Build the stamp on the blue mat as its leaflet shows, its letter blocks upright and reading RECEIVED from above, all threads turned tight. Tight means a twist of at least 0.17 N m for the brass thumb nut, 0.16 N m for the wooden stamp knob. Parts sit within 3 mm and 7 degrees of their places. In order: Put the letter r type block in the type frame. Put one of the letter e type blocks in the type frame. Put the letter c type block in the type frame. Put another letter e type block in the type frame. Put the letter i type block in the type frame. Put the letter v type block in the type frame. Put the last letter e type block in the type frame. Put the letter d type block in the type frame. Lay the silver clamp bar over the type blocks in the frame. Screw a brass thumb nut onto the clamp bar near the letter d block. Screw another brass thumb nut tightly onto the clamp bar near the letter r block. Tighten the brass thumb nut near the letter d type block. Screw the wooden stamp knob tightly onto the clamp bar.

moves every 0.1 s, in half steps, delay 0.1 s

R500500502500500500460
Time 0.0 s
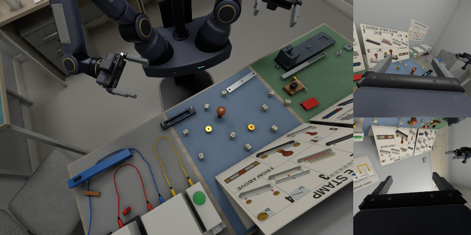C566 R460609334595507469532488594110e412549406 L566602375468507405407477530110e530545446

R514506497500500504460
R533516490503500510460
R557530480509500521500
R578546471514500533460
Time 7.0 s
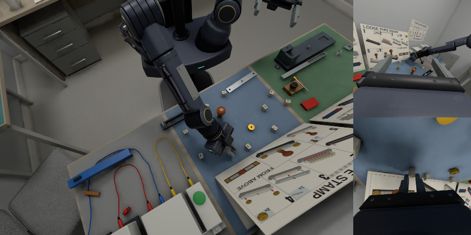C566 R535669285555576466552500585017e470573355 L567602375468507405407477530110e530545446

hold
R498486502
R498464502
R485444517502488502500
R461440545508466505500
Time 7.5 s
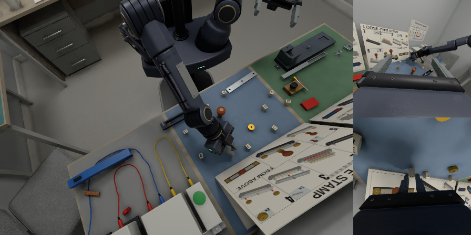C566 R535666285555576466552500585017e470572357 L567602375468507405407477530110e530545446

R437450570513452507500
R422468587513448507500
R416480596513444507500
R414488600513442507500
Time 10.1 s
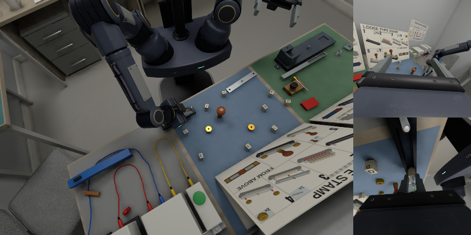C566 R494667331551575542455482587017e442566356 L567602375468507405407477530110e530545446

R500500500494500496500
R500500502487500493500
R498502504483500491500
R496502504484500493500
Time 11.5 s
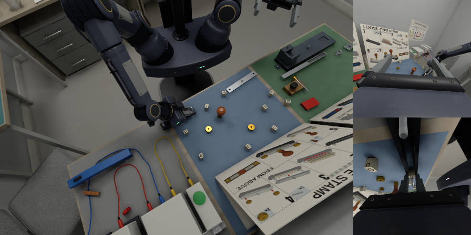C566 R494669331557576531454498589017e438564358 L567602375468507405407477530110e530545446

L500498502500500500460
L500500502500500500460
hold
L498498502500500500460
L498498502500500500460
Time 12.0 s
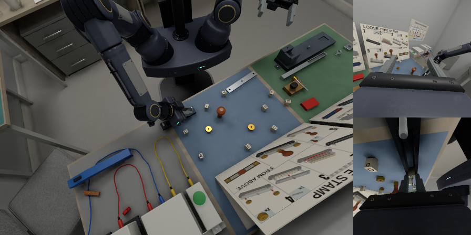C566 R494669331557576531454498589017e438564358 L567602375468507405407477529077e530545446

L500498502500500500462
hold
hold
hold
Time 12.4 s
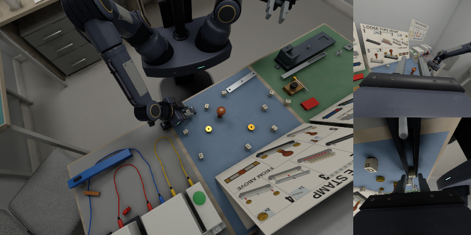C566 R495669331556576531454498589032e438564358 L567602375468507406407477529032e530545446

R500484502 L499506492502500498500
R500460502 L502518474508502493500
R484440501488500507500 L505536450517506487500
R454428499471504522500 L507552427529512480500
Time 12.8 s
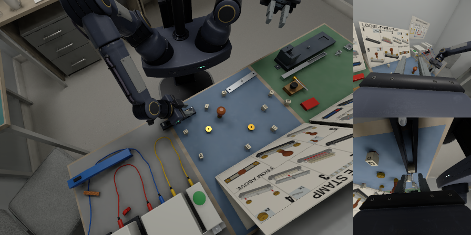C566 R494664331556577531454498589032e438563360 L567605371467512406407478530032e532545446

R422432501458506533500 L506564415539518477500
R394450503454508537500 L504570412543522477500
R376466500457508539500 L498574412541522477500
R369470497458506539500 L492576414536524476500
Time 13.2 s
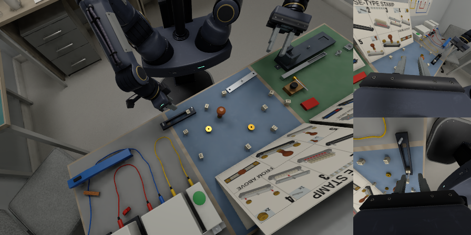C566 R476651331536593502457515589032e431549383 L568619352458543420409484539032e548544444

R369478491458506537500 L488574417528524474500
R369494485458506531500 L484570415516520473500
R366502479458506529500 L482568409508520473500
R366504473460504527500 L483558403504520474500
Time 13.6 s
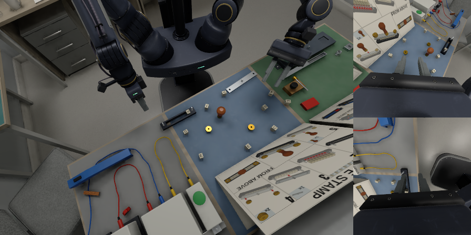C566 R448648329512595471456531584032e418547403 L565636333456564437415492552032e575550434

R368498473464504528500 L485548397504522474500
R370488475470506530500 L481540397508522473500
R388484479478506526500 L475538399514522471500
R417486484483504519500 L468538404522522468500
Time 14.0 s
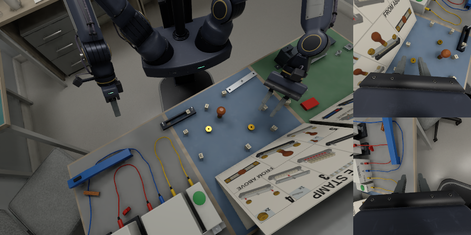C566 R420647323493586449451542576032e411549413 L560646311459575448425504565032e588560412

R447490491489504513500 L462542414528524468500
R476494498494502506500 L459546427534526468500
L466546448532524472500
L480542471525520480500
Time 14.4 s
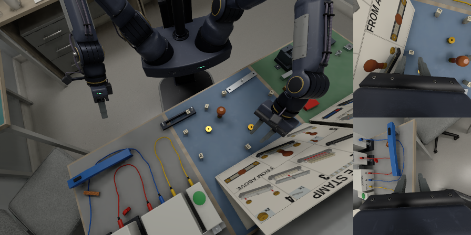C566 R411645321486581443449543574032e410549416 L552656293470592473440504580032e578568384

L493530490515512489500
L498512498
hold
L500498502
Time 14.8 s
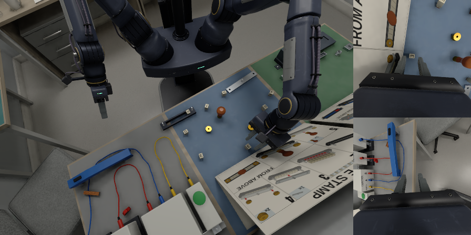C566 R411645321486581443449543575032e410549416 L550661291475596484446500584032e572575372

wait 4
R500498502
hold
hold
L500516502
L500534502
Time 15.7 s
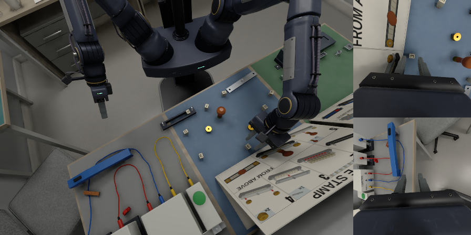C566 R411645321486581443449543575032e410549416 L550661291475596484446500584032e572575373

L500540502
L500536502e509520489
L500522502
hold
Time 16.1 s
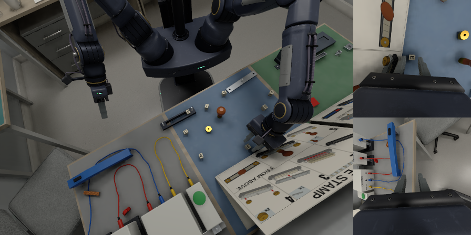C566 R411645321486581443449543575032e410549416 L550669291475596484446500584032e573578370

hold
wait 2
L500498502500500500478
hold
hold
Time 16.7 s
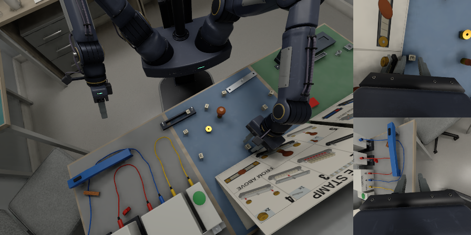C566 R411645321486581443449543575032e410549416 L550670291475596484446500584032e573579370

hold
hold
hold
L500488502
L500466502500502500500
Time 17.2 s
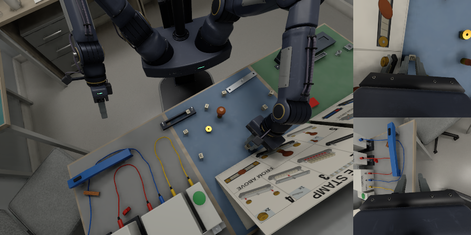C566 R411645321486581443449543575032e410549416 L550670291475596484446500584017e573578370

L494454502496516496500
L482458501487538493500
L468472502479554489500
L458478503471558490500
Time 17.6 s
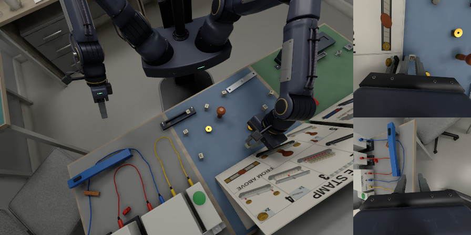C566 R411645321486581443449543575032e410549416 L548662291476596483458505591017e572575372

L446482506467558490500
L442486506465554490500
L438490506465554486500
L440492508467552480500
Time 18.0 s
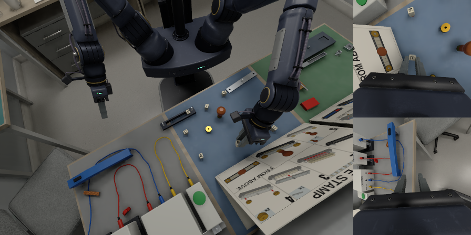C566 R411645321486581443449543575032e410549416 L537658291474592472500529596017e573571377

L441492512468552474500
L447492514474548468500e472480506
L451492517478548463500e462480503
L455492519483546459500e452478503
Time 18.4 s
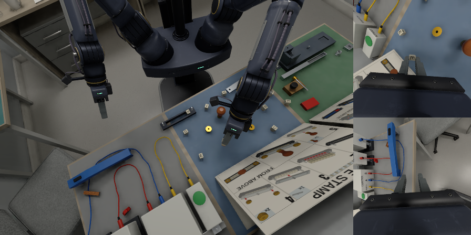C566 R411645321486581443449543575032e410549416 L525657294478589460543545578017e568567379

L459492523487546457500e446480502
L463492522493544454500e446482502
R502498502 L468492526497544452500e448488499
L468492528503544450500
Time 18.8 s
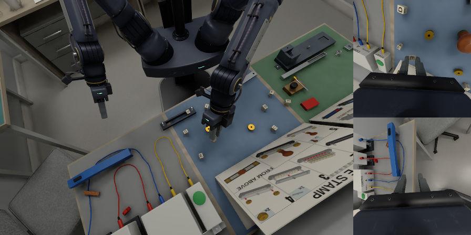C566 R411645321486581443449543575032e410549416 L516656298492590457579532552017e558563379

L472490532507544451500
L472490534513546455500
L470490536519546459500
L470490536524546462500
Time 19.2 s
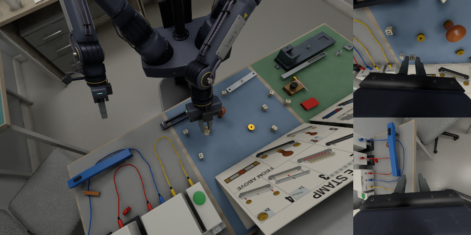C566 R411645321486581443449543575032e410549416 L509654304510591460598498521017e548562379

L468490538530548470500
L467490540536548476500
L467492542541546481500
L465492542543548489500
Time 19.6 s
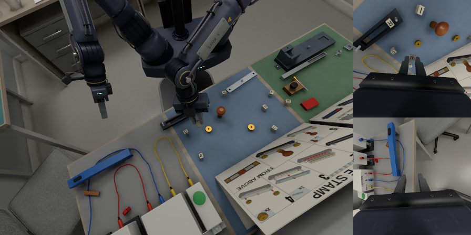C566 R411645321486581443449543575032e410549416 L502652312521594475595474483017e542564375

L467494540546548495500
L466498538546546501500
L468506536546546505500
L470512534545548509500
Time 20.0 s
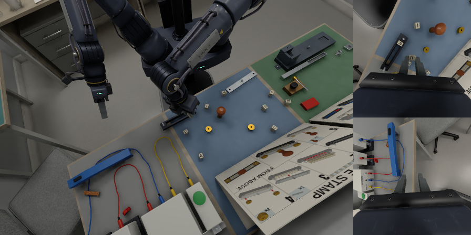C566 R411645321486581443449543575032e410549416 L494651321521598500580482443017e539570369

L476526530543548511500e491554458
L482542525537548512500e493558458
L489552517527538508500
L495550508512522505500
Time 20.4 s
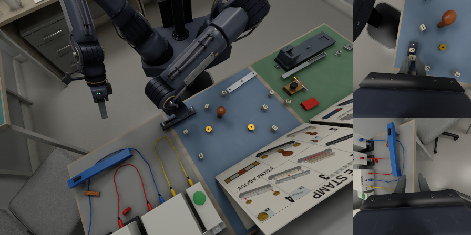C566 R411645321486581443449543575032e410549415 L488658327519595525551513415017e536584359

L500534504
L502514502
hold
L502500502
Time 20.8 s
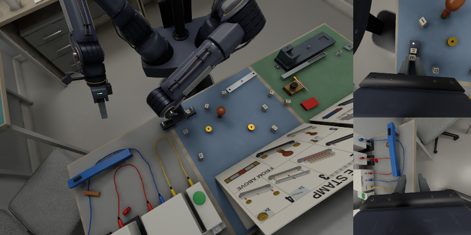C566 R411645321486581443449543575032e410549416 L488664328519594527546516412017e536586358

hold
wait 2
L504498502500502500500
L506498502
L506502504498502500500
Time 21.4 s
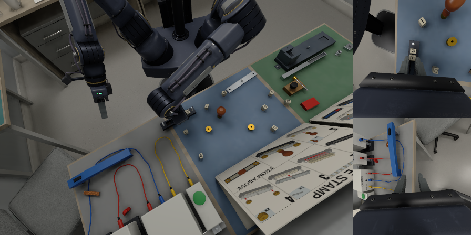C566 R411645321486581443449543575032e410549415 L488665328520594527545516412017e536586358

L504506504
L502508502
L500510502
L500508500
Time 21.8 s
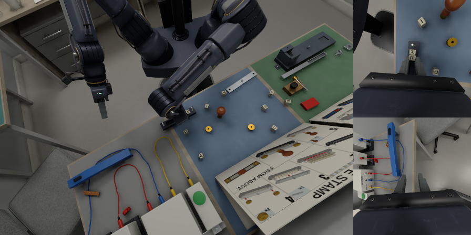C566 R411645321486581443449543575032e410549415 L489666328520594526545515412017e536586358

L502502500
L502500500
L502500500498500500500
L502500500494500496500
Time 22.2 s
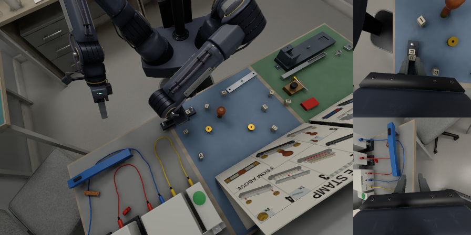C566 R411645321486581443449543575032e410549415 L488667328520594526544515412017e536587357

L502500502487500493500
L500502504484500493500
L500502504484500493500
L502502504487500493500
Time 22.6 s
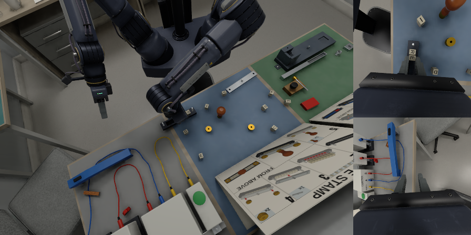C566 R411645321486581443449543575032e410549415 L488668328524596517545505411017e535584359

L502504504494500496500
L502504504
L504506504
hold
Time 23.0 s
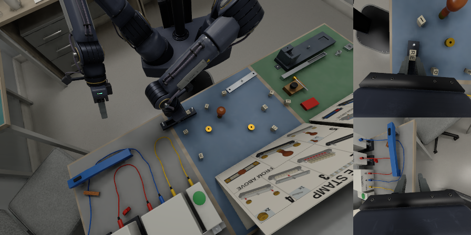C566 R411645321486581443449543575032e410549415 L489669328526596513545500411017e534582360

hold
hold
L502500502500500500515
hold
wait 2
